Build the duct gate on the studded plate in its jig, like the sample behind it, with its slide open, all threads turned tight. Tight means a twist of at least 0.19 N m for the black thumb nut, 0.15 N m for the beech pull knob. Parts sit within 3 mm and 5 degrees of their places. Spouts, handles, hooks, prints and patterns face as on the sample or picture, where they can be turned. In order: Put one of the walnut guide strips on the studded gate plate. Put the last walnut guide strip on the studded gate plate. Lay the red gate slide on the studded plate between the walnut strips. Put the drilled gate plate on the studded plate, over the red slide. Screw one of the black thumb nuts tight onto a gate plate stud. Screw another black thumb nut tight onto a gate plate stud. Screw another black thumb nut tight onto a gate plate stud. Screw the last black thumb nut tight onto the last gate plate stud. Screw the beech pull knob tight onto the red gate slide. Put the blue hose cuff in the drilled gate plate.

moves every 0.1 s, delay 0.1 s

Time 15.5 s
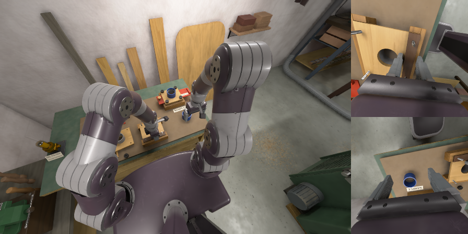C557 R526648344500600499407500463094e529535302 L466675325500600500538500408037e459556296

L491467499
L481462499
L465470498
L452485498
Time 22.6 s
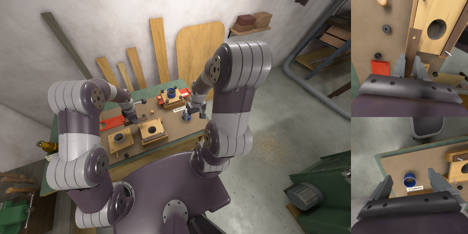C557 R526648344501600499407500463094e529535302 L437662346499600499538500408025e440555298

L541500510
L529504507
L518507504
L509507502
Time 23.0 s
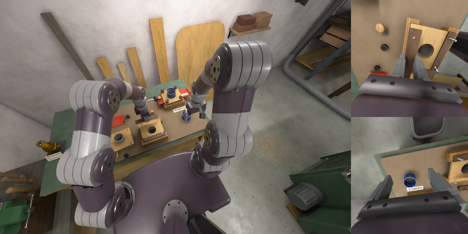C557 R526648344501600499407500463094e529535302 L452663350500600499538500408025e448557300

L504506500
L501505499
L500503499
L499501499
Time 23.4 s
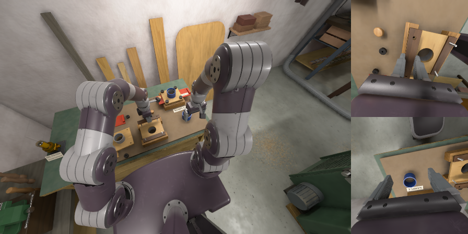C557 R526648344501600499407500463094e529535302 L454666351500600499538499408025e450559302

hold
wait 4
L499499498
hold
hold
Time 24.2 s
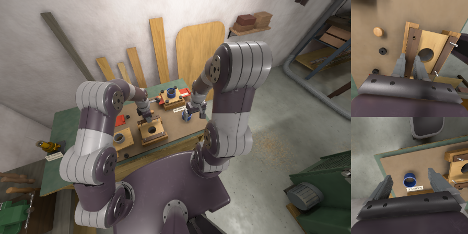C557 R526648344500600499407500463094e529535302 L454666350500600500538500408025e450559302

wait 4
L499500499
L499503499
L499505499
L499505499
L499504499
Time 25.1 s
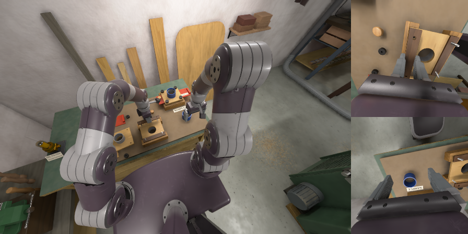C557 R526648344501600499407500463094e529535302 L454667351500600500538500408025e450560302

L500505499
L500505499
L499506499
L500505499
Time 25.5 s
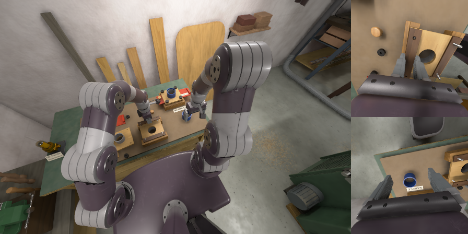C557 R526648344501600499407500463094e529535302 L453669351500600499538499408025e450561303

L500505499
L500505499
L499505498
L499505498
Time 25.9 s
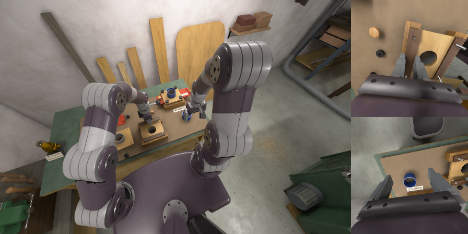C557 R526648344501600499407500463094e529535302 L454672351500600500538500408025e450563304

L500505499
L500505499
L500505499
L499505499
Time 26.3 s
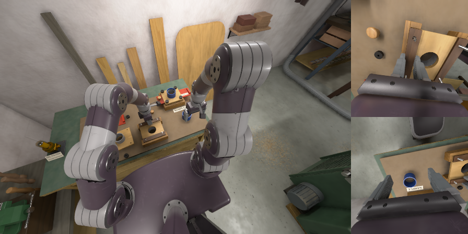C557 R526648344501600499407500463094e529535302 L454674351500600499538499408025e450564305

L499505499
L500505499
hold
L499499499
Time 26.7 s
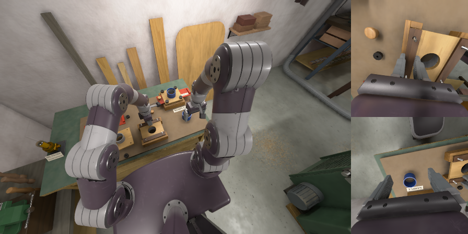C557 R526648344500600499407500463094e529535302 L453676351500600500538500408025e450566306

hold
hold
hold
hold
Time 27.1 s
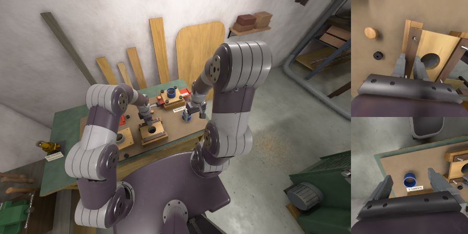C557 R526648344501600499407500463094e529536302 L453676351500600499538499408025e450565306

hold
R504500506 L500499499500501500540
R509502514500502500500 L500498498500501500540
R516505525500505500500 L500491499500500500540
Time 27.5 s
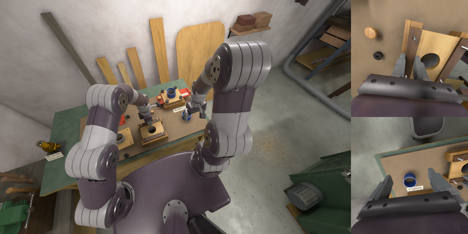C557 R527648345500600499407500463094e530536303 L453676351500600500538500407030e450565306

R522507534501508500500 L499482499500500500533
R526508540501510500500 L496469500
R527508542501511500500 L489462500
R526508541501510499500 L474467502500499500500
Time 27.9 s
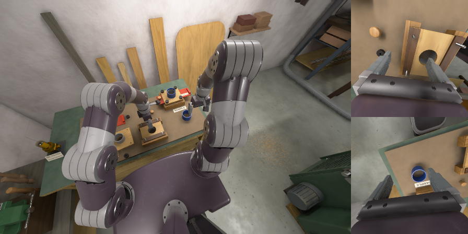C557 R535651358500600499404499472094e533540314 L453669351500600500538500407093e449561303

R524509537501509499500 L459480504
R517509528501506499500 L450497506
R511508518 L448509506
R505505508 L448515505
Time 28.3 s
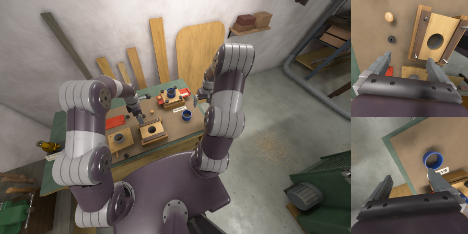C557 R544655373500600499401499485094e538548326 L438660352500600500538500408093e441557300

R502501502 L448516505501500501500
L448516505501499501500
R500498499501500500500 L448516506
L448517506
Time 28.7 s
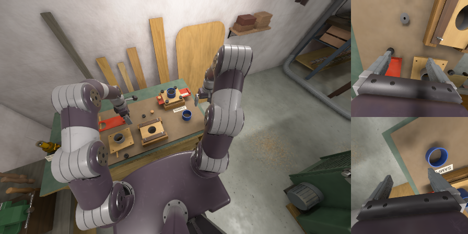C557 R546657376500600499401500485094e539550328 L417667355501600500539500408093e429564304

L450517506
R499499498 L457515505
L464513504
L474510502
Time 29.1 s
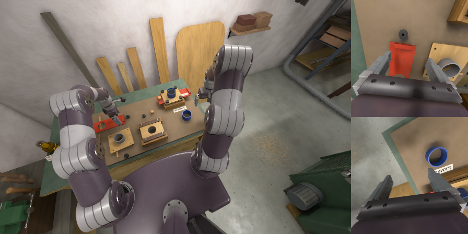C557 R546657376500600500401500485094e539549327 L397674357501600500539499408093e418573307

L482508501
L489505501
L494504500
L497503500
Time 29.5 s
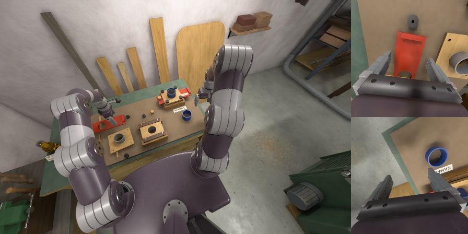C557 R546657376500600500401500485094e539549327 L389677358500600500539500408093e413579308

L499503499
hold
hold
L500499499
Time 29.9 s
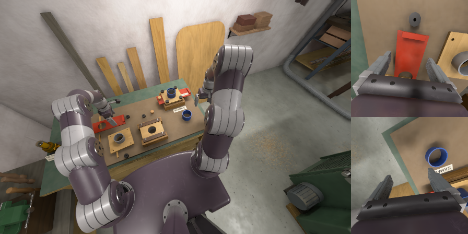C557 R546657375500600500401500485094e539549327 L388679359500600500539500408093e413580308

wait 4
R500498498
hold
hold
hold
L500504499501499501500
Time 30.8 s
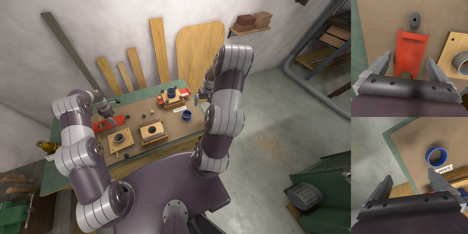C557 R546656375500600500401500485094e539549327 L388679359500600500539500408093e413580308

L500510498502499502500
L500514498502499503500
L499514499502500503500
L499513498
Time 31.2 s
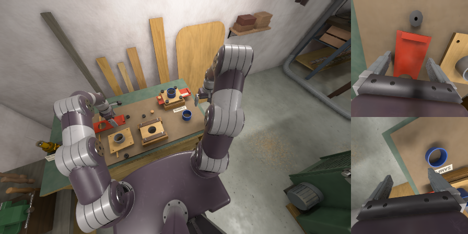C557 R546656375500600500401500485094e539549327 L388683358497600502540503409093e413581308

L500511499
L500506499
hold
hold
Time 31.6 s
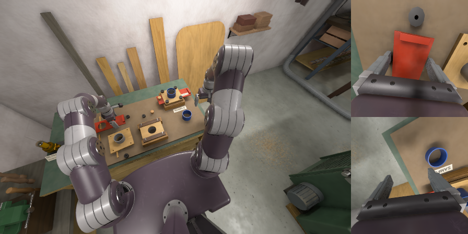C557 R546656375500600500401500485094e539549327 L388687358496600503540504408093e413584309

hold
L500499499500499500460
L500499499500499500460
L500499499500500500460
L500499499501501500490
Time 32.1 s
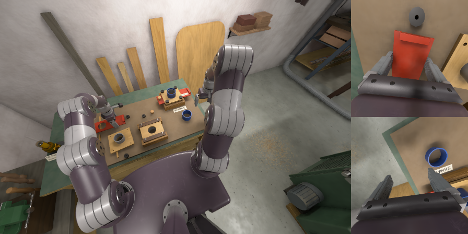C557 R546656375500600500401500485094e539549327 L388687358496600503541504409084e413584309

L500499499501500500490
L500499499500500500490
hold
hold
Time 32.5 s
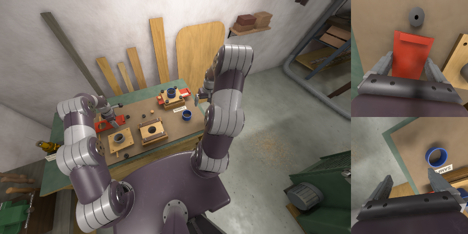C557 R546656375500600500401500485094e539549327 L388687358496600503540504409084e413584309

hold
hold
L500492499
L500482499
L500469499
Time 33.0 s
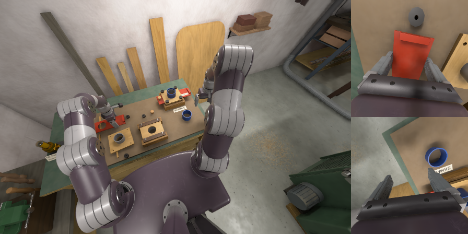C557 R546656375500600500401500485094e539549327 L388686358496600503540504409084e413583309

L501459498
L507452498
L515450497
L528457496
